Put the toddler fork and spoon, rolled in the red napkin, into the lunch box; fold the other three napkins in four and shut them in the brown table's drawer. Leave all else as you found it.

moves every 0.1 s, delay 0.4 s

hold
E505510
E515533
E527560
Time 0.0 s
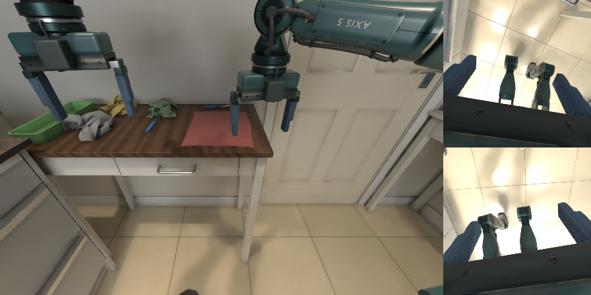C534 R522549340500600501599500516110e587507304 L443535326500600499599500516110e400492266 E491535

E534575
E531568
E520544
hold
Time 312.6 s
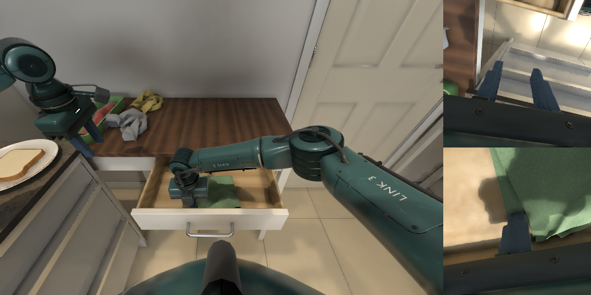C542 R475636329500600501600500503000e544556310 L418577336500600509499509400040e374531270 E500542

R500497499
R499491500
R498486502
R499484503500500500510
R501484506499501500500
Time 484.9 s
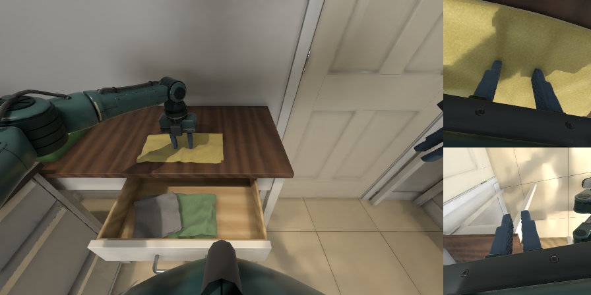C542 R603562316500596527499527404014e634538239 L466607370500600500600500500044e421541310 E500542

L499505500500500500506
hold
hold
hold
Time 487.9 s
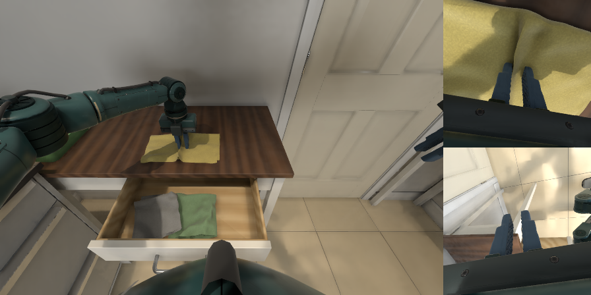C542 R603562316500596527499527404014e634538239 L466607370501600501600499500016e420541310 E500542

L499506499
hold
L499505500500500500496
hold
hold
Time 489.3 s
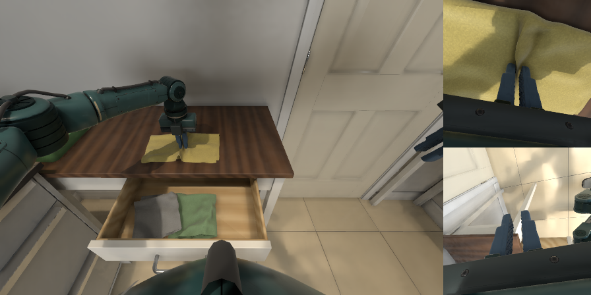C542 R603562316500596527499527404014e634538239 L466607370501600500600499500008e421541310 E500542

L499505499499500500497
L499505499499500500504
L499505499499500501504
hold
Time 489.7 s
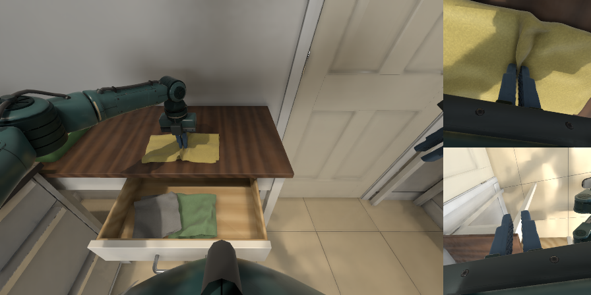C542 R603562316500596527499527404014e634538239 L466607370500600501600500500005e420541310 E500542

hold
hold
hold
hold
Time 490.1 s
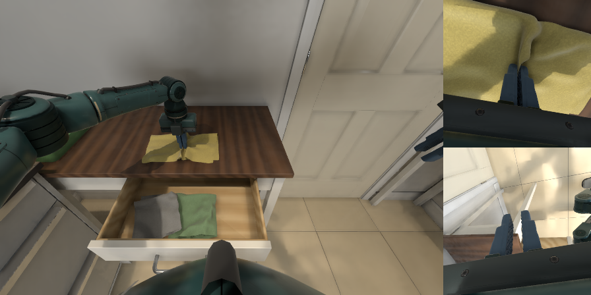C542 R603561316500596527499527404014e634538239 L466607370500600500600500500003e421541310 E500542

L499501499
L499496499
L500489500
L500483500
L500481500
L500481500
L500481500
L500483499
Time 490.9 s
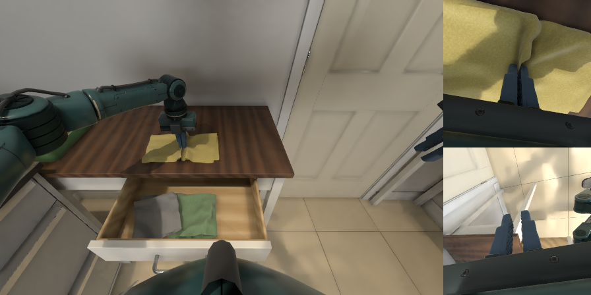C542 R603561316500596526499526404014e635538239 L466605369500600500600500500002e421540310 E500542

L500486499
L499489500
hold
L500499500
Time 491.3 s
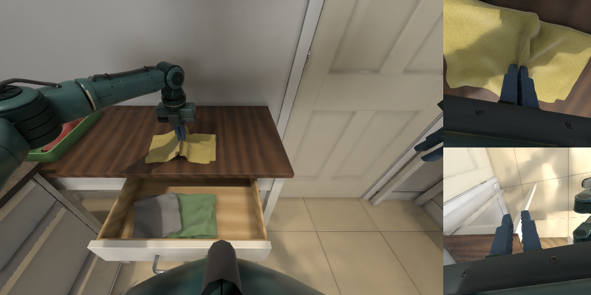C542 R603561316500596527499527404014e635538239 L466597369500600500600500500002e420536310 E500542

hold
hold
L500494500e500495500
L500486500e500490499
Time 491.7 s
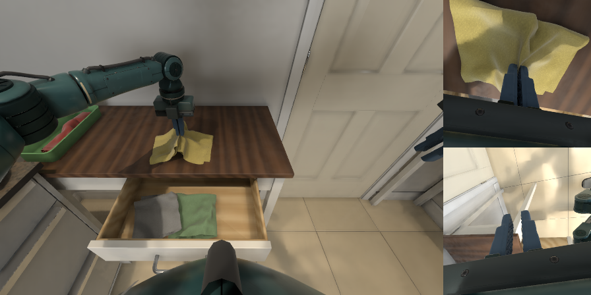C542 R603561316500596527499527404014e635538239 L465592369500600500600500500002e420534309 E500542

L500479500e501488499
L500475500e502488499
L500470500e503485499
L500469500
L501469500500500499500
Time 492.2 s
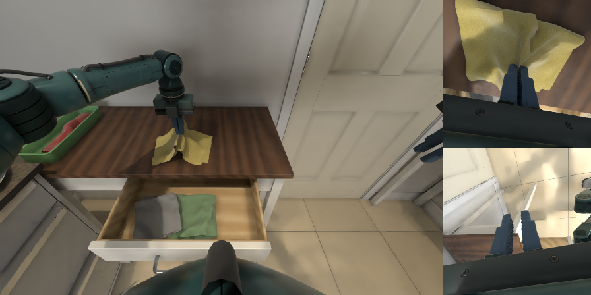C542 R603562316500596527499527404014e635538239 L465590369500600500600500500002e420533309 E500542

L501471500
L500476500
L501481500
L505487497
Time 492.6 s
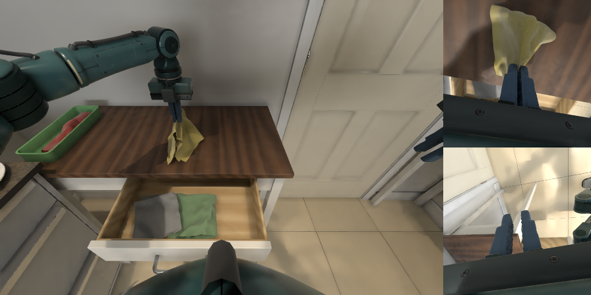C542 R603562316500596527499527404014e635538239 L465577369500600500600500500002e421526309 E500542

L509493493499500500500
L513495490
L516496489499500500500
L519497486
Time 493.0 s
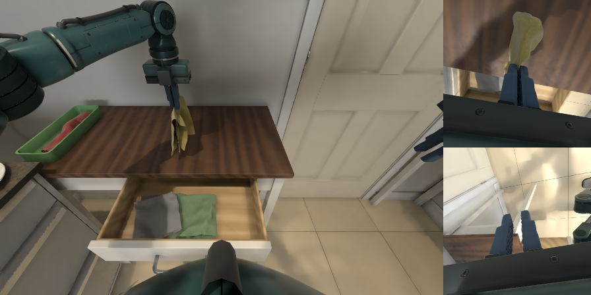C542 R603562316500596527499527404014e635538239 L466566369501600500600499500002e423522308 E500542

L521497485499500500500
L522497484498500500500e506494499
L522498484
L521498484
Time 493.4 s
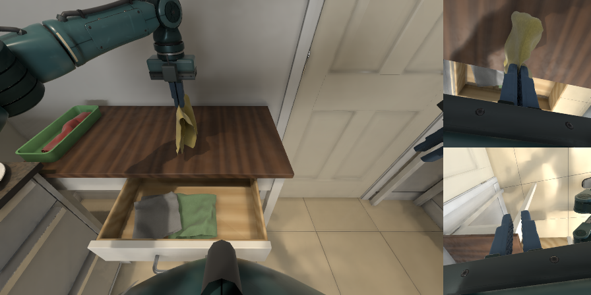C542 R603562316500596527499527404014e635538239 L471563365500600499600500500002e424521308 E500542

L521498485499500500500
L520499485
L520500485
L520501485
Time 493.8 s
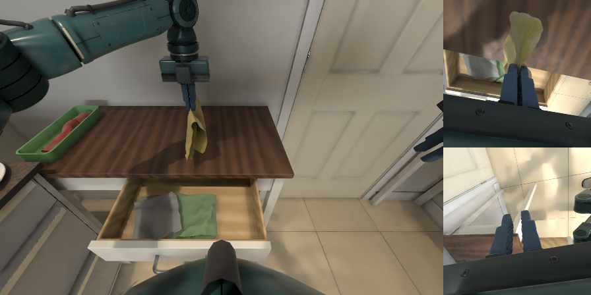C542 R603562316500596527499527404014e635538239 L480562359500600497600500500002e427519309 E500542

L521501484499500499500
L522501483
L522501484
L523501483
